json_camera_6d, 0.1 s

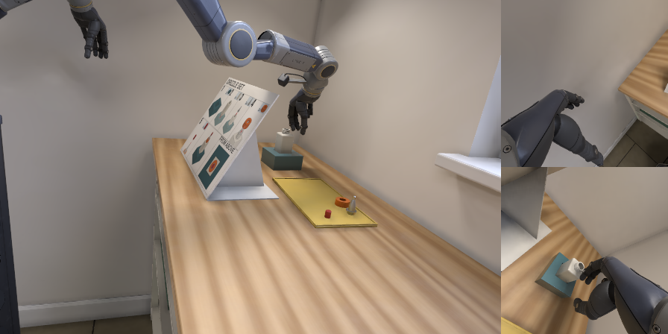R 154 -121 1109, 6 93 37, -30 -34 89, 36, tips 15 22 124, 23 73 125, 6 73 125, -10 40 65, -21 39 59. L -466 -340 1062, -11 95 30, -1 30 -95, 96, tips 15 12 123, 21 -106 124, 4 -106 125, -13 -107 122, -28 -104 102. Base. Camera 1184, 12 -95 -30
{"right": {"position": [0.154, -0.121, 1.109], "rotation": [-0.951, 0.165, -0.261, -0.303, -0.337, 0.891], "gripper": 0.036, "thumb": [0.015, 0.022, 0.124], "index": [0.023, 0.073, 0.125], "middle": [0.006, 0.073, 0.125], "ring": [-0.010, 0.040, 0.065], "little": [-0.021, 0.039, 0.059]}, "left": {"position": [-0.466, -0.340, 1.062], "rotation": [0.993, 0.112, 0.024, -0.011, 0.299, -0.954], "gripper": 0.096, "thumb": [0.015, 0.012, 0.123], "index": [0.021, -0.106, 0.124], "middle": [0.004, -0.106, 0.125], "ring": [-0.013, -0.107, 0.122], "little": [-0.028, -0.104, 0.102]}, "base": [0.000, 0.000, 0.000]}

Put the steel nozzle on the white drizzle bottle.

{"right": {"position": [0.182, -0.100, 1.073], "rotation": [-0.982, 0.101, -0.161, -0.186, -0.339, 0.922], "gripper": 0.032, "thumb": [0.015, 0.023, 0.124], "index": [0.024, 0.070, 0.125], "middle": [0.006, 0.071, 0.125], "ring": [-0.010, 0.040, 0.065], "little": [-0.021, 0.039, 0.059]}, "left": {"position": [-0.466, -0.340, 1.062], "rotation": [0.993, 0.112, 0.024, -0.011, 0.299, -0.954], "gripper": 0.096, "thumb": [0.015, 0.012, 0.123], "index": [0.021, -0.106, 0.124], "middle": [0.004, -0.106, 0.125], "ring": [-0.013, -0.107, 0.122], "little": [-0.028, -0.104, 0.102]}, "base": [0.000, 0.000, 0.000]}
